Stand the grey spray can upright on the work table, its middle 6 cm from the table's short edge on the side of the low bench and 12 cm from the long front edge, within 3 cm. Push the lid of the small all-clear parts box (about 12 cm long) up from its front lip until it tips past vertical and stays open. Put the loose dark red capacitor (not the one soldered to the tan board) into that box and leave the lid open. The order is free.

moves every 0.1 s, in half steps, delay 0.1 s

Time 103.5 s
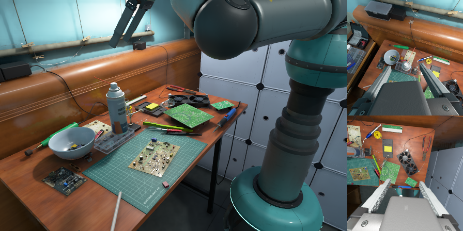C528 R515525452500600499558501581080e571477488 L461521394444582509516500599080e515506334

R500534500e500534500 L500536500e501538498
R500546500e500544500 L500546500e501546498
R500554500e499548502 L500552500e503546495
R500552500e500548503 L500552500e503544495
R500544500e500542500 L500544500e501542498
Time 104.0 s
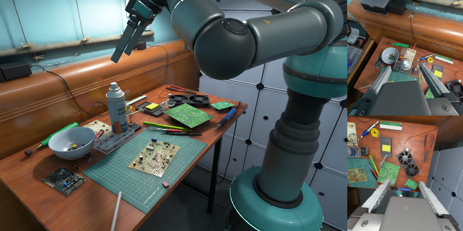C528 R515537452500600499558501581080e571488488 L461533394444582509516500599080e516518333

R500542500e500542500 L500540500e501544498
R500540500e500542500 L500540500e500542500
R500540500e500542500 L500542500e501542498
R500540500e500540500 L501540498e500542500
R500540500e500540500 L500538500e500542500
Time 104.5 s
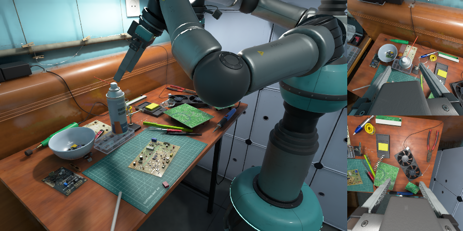C528 R515549452500600499558501581080e571500488 L461544394444582509516500599080e516529333

R500538500e500540500 L500538500e500540500
R500534500e501536498 L500534500e499540502
R500522500e501528496 L500522500e497534505
hold
hold
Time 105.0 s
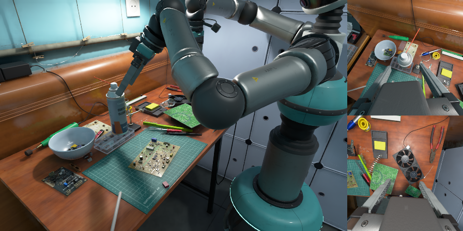C528 R515557452500600499558501581080e571508488 L461553394444582509516500599080e515538334

hold
hold
hold
L492514501
L480528503
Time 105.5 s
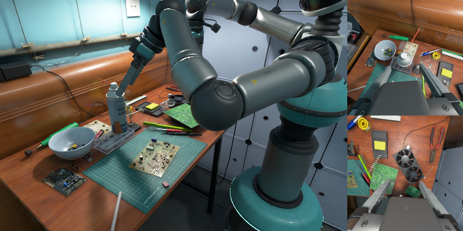C528 R515557452500600499558501581080e571508488 L461553394444582509516500599080e515538334

L468546504
L459556506
L464552506502500501500
L472542505
L479532502
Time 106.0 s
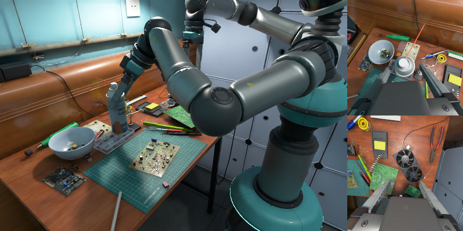C528 R515557452500600499558501581080e571508488 L452565396444582509516500599080e515542335

L482526502
L490514500
hold
L500500500
L500500500500500500460
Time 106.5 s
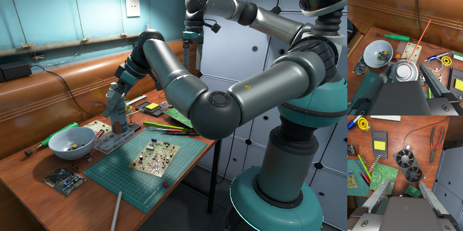C528 R515557452500600499558501581080e571508488 L449570396444582510516500599080e515543335

L500500500500500500460
L500500500500500500460
L500500500500500500460
L500500500500500500460
L500500500500500500490
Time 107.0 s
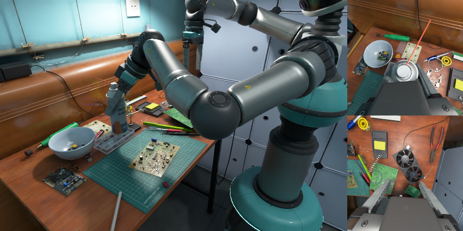C528 R515557452500600499558501581080e571508488 L449570396443582510516500599052e515543335

L500498500500500500490
L501490498500500500490
L501480496
L500466490
L499458487
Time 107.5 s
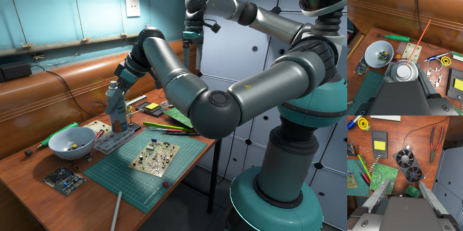C528 R515557452500600499558501581080e571508488 L449566395444582510516500599052e515542335

L498462489
L499472492
L500486497
hold
hold
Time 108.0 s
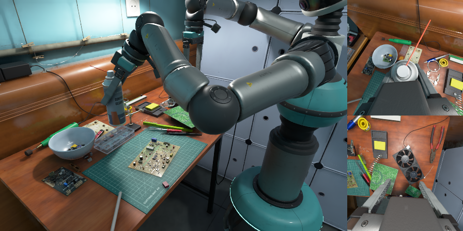C528 R515557452500600499558501581080e571508488 L449560393444582510516500599052e515541335

hold
L500500483
L498500462
L496500433
L495502411
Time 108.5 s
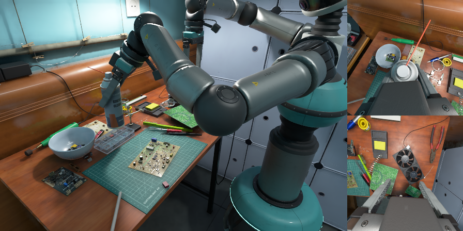C528 R515557452500600499558501581080e571508488 L448560385443582509516500599052e519538329

L494500398
L493500395
L493500395
L493500395
L495500393
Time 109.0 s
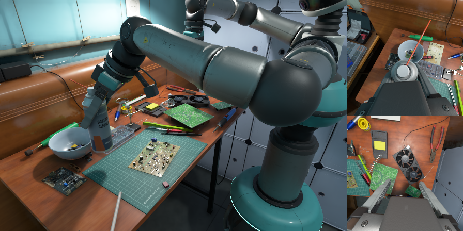C528 R515557452500600499558501581080e571508488 L446561357444582510517500599052e536521314

L495502393
L493504395
L493510399
L496530416499498502500
L498550440
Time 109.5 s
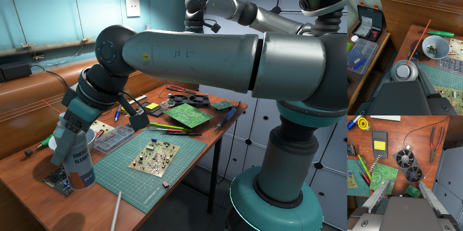C528 R515557452500600499558501581080e571508488 L444564330443582510516500599052e544516310

L500550468
L500540490
L500530500
L500522503
L502510501
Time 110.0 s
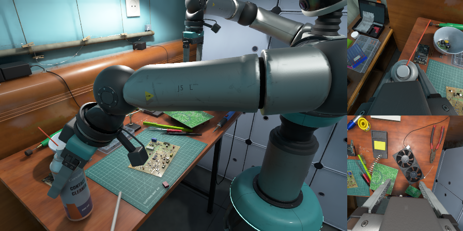C528 R515557452500600499558501581080e571508488 L443575326443582509516500599052e544517310

L502504501500500500528
hold
hold
hold
hold
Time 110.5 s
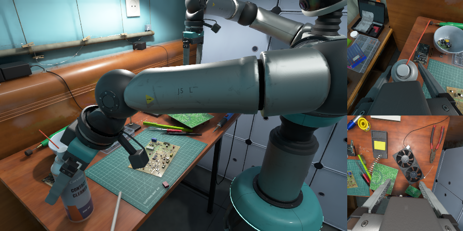C528 R515557452500600499558501581080e571508488 L443575326443582509516500599080e544517310

hold
hold
hold
hold
L514490498
R498500499500500500460 L533478494
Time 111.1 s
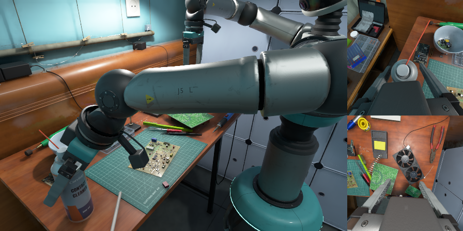C528 R515557452500600499558501581080e571508488 L444575326443582509516500599080e545516310

R496502488496504502460 L557464492501500498500
R488506475491508506460 L572456495502498497500
R481510457485512511460 L572458509507488490500
R476512444478516517467 L559466527512480484500
R472514436476520517500 L539478538514474480500
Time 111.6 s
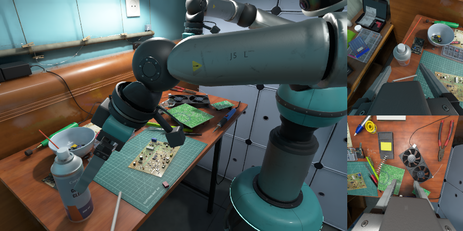C528 R511559443491599489565514575039e570510488 L461564327448585508508495600080e559506308

R470514435474520516500 L527488541514472480500
R470514435473520518500 L519492543517474480500
R472514436473520518500 L515494545517474480500
R472512439473520518500 L511496547515472482500
R472512439475520519500 L507500549514472480496
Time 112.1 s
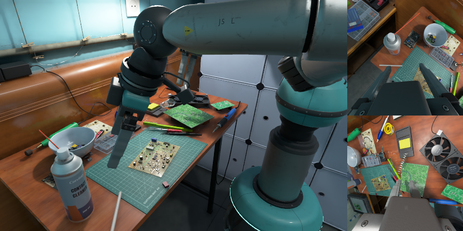C528 R502562426471591469573541555024e569517489 L467562339462592509479482596080e554503311

R472510439475520519500 L499502550515474479500
R472510439475520519500 L492506553517474480500
R471512440474520516500 L481514558515474482500
R473510444474518516500 L475516560513474482500e430548519
R478508455481516513500 L475516549510480485500
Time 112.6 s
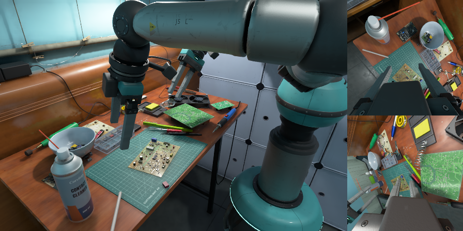C528 R494565410450575457572564528024e566524487 L464564354478597514452477585076e538510315

R484504467486512510500 L480512535509486491500
R488504475489508509500 L482508529507488493500
R487506476490508507500 L483510527506488492500
R488506472488510506500 L482510529506488492500
R486504468486510510500 L479510537509486491500
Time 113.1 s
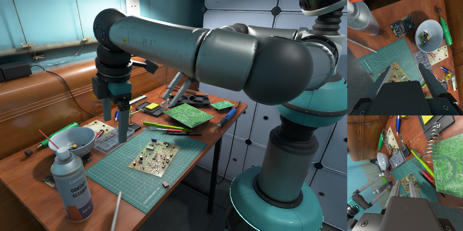C528 R490567402440566454568572513024e564528484 L460567362485597518439477576076e529516321

R484504464485512511500 L474512543510484490500
R478508458482514512500 L472516546511482488500
R473514449478516514500 L467520557513478485500
R466524447477518515500e489576453 L464530565514476483500
R464546457480514515500e496580453 L465546566513478485500
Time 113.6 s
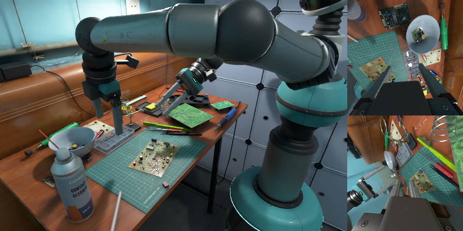C528 R483571390427549453560580490024e561543475 L452572376494596526423479560076e518507336

R464562475488510511500 L472556556511482488500
R474556492494506505500 L485552536
R486538500 L496538517
R495518504 L501518506500500500500
hold
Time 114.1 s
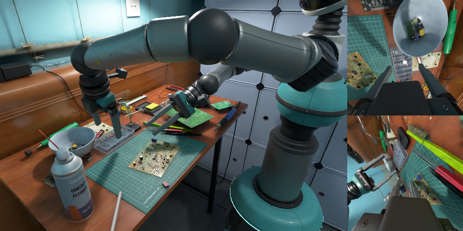C528 R477583387422543454555582482024e562555469 L448583385497595530417481553076e512511345

R500500500
hold
hold
L500506497496498502500
L496510495491498506500
L494514491489498509500
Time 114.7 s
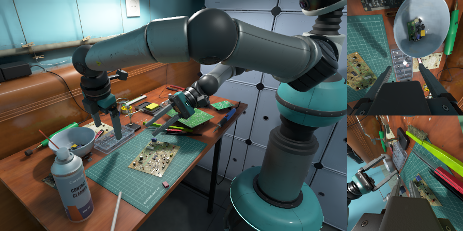C528 R477583387422543454555582483024e562555469 L448585384495596527417481553076e512511345

L495518489486496510500
L496524492488498506500
L498526496493500503500
L500526497
L500522500499498502500
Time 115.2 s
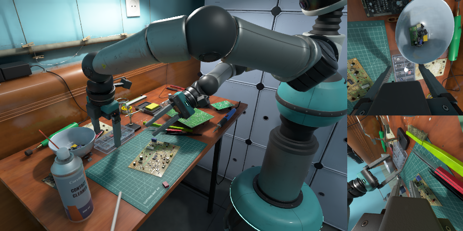C528 R477583387422543454555582483024e562555469 L447591383490598519417481553076e511510346

L499512502
L500504500500500500500
hold
L500502500500500500460
L500502500500500500460
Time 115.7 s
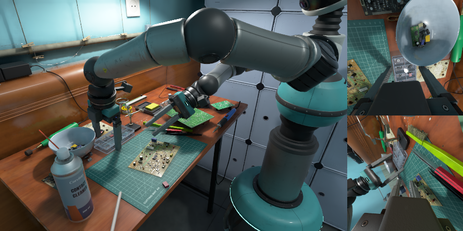C528 R477583387422543454555582483024e562555469 L447592383490598518417482553070e511511346

L497500500502500501460
L498502499502500501490
L500500500500500500490
L504496501500500500490
L509490501500498500500
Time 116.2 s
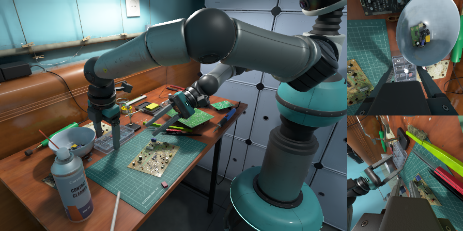C528 R477583387422543454555582483024e562555469 L447592383490598519417481553063e512511346

L515486496500494500500
R498502499 L519488491500490500500
R489506495 L524490487500486500500
R479510488 L529492484500480500500
R473514483500502500500 L530496485500476500500
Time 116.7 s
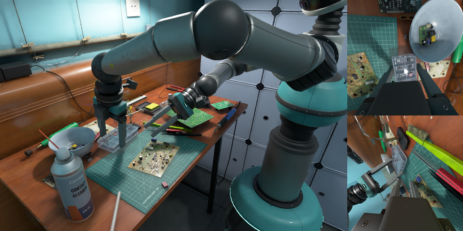C528 R475584386422543454555582483024e561555467 L453589380487598517412481543063e516507339

R469516481 L529500486501476498500
R468514482500502500500 L520502489501482498500
R473512486 L512506494500488500500
R486506492500502503500 L507506497
R497502498
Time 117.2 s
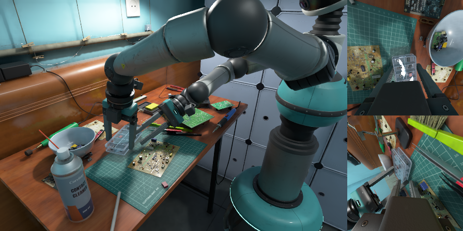C528 R468588382421543456554582482024e559556458 L458590378485598516406481529063e519506335

hold
hold
R493502503
R487504505
R484504506
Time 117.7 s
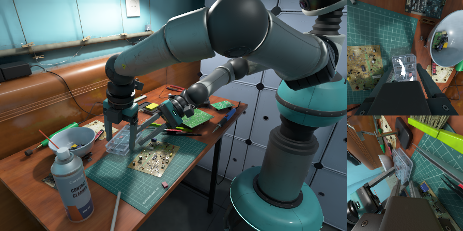C528 R466588382421542456554582482024e559556457 L458590378485598516406481529063e519506335

R485502504 L500500500
R488500504 L500506500
R489498505 L503514500
R492494504 L507518497
R494488505500502500500 L508520496
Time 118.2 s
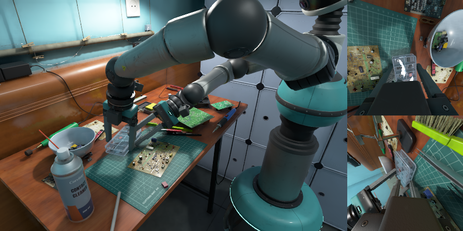C528 R464589383421543456555582482026e559554456 L457591378484597516406480529063e519506335

R492482504 L509522494
R492480504 L509528494e497502505
R491488506 L512530494
R492490504 L512532494
hold
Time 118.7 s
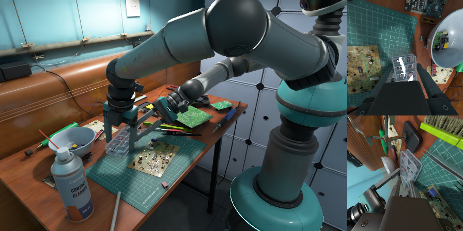C528 R463585384421543456554582481024e558552456 L457592378483597516407479529064e519506336

L512532494
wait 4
R497502498
hold
hold
hold
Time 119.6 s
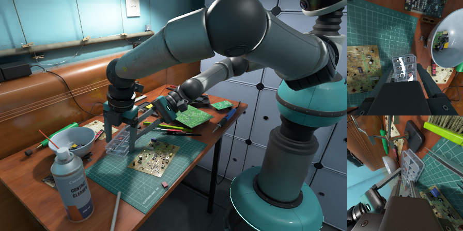C528 R463585383421543456554582481024e558552456 L457592378483597516407479529064e519506336

R497494500 L509516494
R497490500 L505502496
R500492500 L503498495
L501496498498500499512
L500498500500500500500
hold
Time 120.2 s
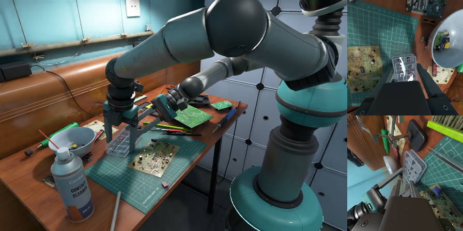C528 R463583383421543456554582481024e558551457 L458591378485598515406481529071e519505336

R500500500
R500498500 L500496500
R497488500 L501480498
R494478501 L501464498
R490474503 L489458505500500503500
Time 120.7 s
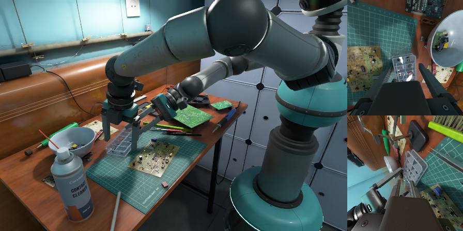C528 R462581383421543456554582481024e557549457 L458588378485598516406481529076e520504335

R489478505 L474458509501500506500
R493486503 L462458512503500510500
R500494500 L459460513505500513500
R514492508 L459464513506500519500
R529484521500500500540e504492542 L458466512507500522500
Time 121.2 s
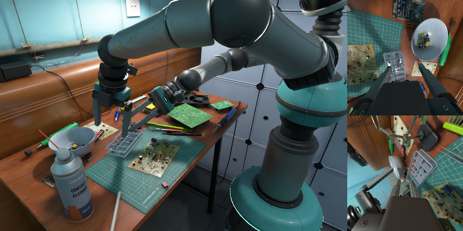C528 R461577384421543456554582481024e557547458 L450577380476595519408472529076e520502337

R547470538501500498540 L456476513505500523500
R557454550501500498540 L456486513505500523500
R554442562500500500540 L466496510505500521500
R542434572500500500533 L475500507506500516500
R537430575 L485502504503500510500
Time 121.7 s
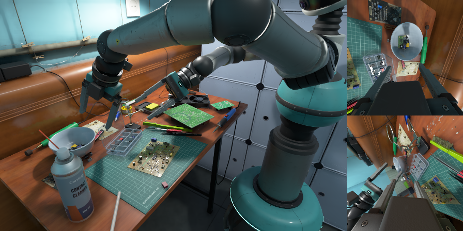C528 R474565397421542457554582481061e562540479 L439573384458588524416453527076e520502336

R536428574 L497498500
R536428574 L508482496
R536430574e547440565 L521468488500502500460e507496490
R534430573 L544462470496506495460e537492462
R531434566 L566466451491512491460e549498444
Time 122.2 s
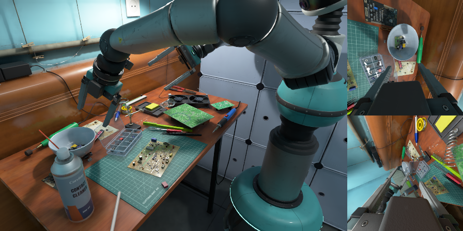C528 R485545417421542456554582482080e574525498 L441568382456587525417451527068e525501332

R526448550 L582486440486520488500e552508441
R516468536 L588510435484526484500e551512448
R506484516 L588522430483530483500e554502458
R502494504 L591522427481530482500e554488469
L591520427479530481500
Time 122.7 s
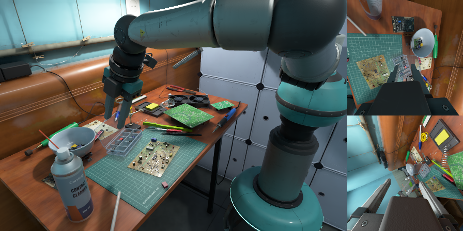C528 R490535427421542456554582482080e581519503 L463567365471594521422465551032e540501318

L591520427479530481500
L591520427481530482500
L588524430481528482500
L572538443481528482500
L549552459483528483500
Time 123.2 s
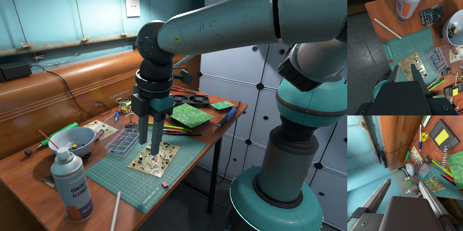C528 R490535427421542456554582482080e581519503 L486574346491599508435488575032e552496315

L527556475488520486500
L511546491491512491500
L501526498495506497500
hold
L500500500
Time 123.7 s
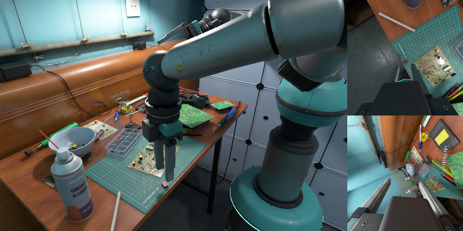C528 R490535427421542456554582482080e581519503 L491585342500600500446500584032e548499315

L500500500500500500500
hold
hold
hold
R500500503
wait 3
L499512502
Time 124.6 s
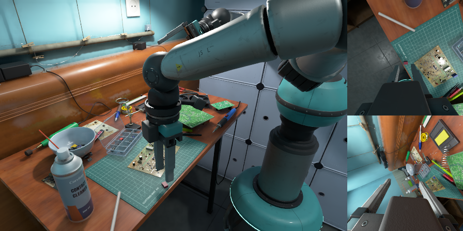C528 R490535427421542456554582482080e581519503 L491585342500600500446500584032e548499315

L498526503500502500500
L498534503
L500534503498502499500
L502528501
L500522500
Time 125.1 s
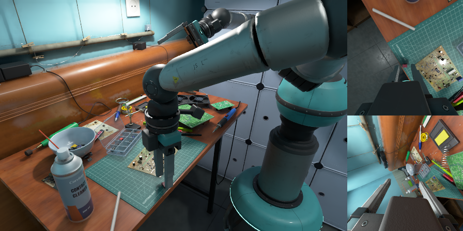C528 R490535427421542456554582482080e581519503 L491592342500600500447500585032e545502315

L500514500
hold
hold
L500502500500500500468
hold
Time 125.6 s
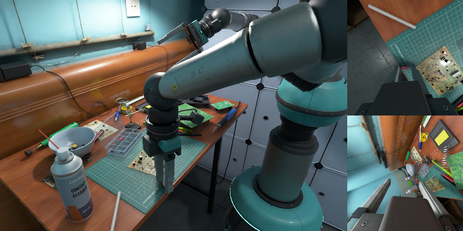C528 R490535427421542456554582482080e581519503 L491594342500600500447500585032e545503315

hold
hold
hold
hold
L501500498
L497486500
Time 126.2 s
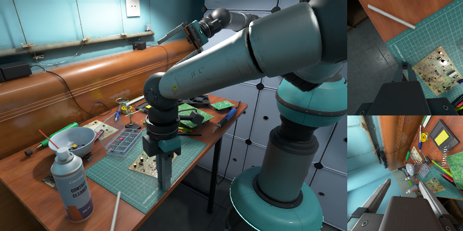C528 R490535427421542456554582482080e581519503 L491594343500600500447500585013e545503315

L495472504
L494464505
L495464507
L497478505
hold
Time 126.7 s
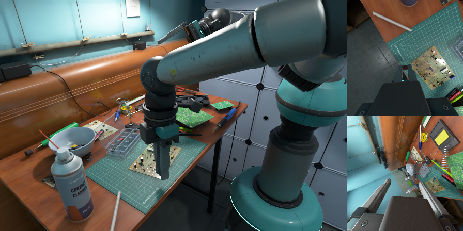C528 R490535427421542456554582482080e581519503 L490586344500600500447500585013e546501315

hold
hold
L490498515500506500500
L477496535500512500500
R500500500 L460496560500522500500
L450494575500530500500
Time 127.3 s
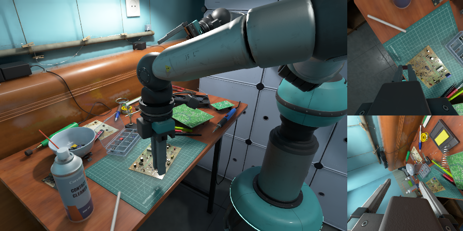C528 R490535427421542456554582482080e581519503 L486586349500600500453500588013e539506316

L458496563500524500500
L469496547500516500500e456582510
L474496533502514501500e464608506
L475498532502514501500e463622521
L475496539500514500500e461608538
